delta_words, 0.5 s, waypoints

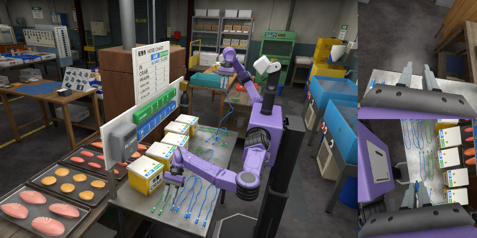R 299 406 1362, -13 95 -30, -94 -2 34, 12. L -27 770 747, -24 77 -59, -93 0 37, 28. Base. Camera 929, 1 43 90, 100 -3 0

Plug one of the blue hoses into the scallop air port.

R left 59 down 112 away 100 tipaway 19 ccw 25 tipleft 8 close 11 L away 1 B500500500
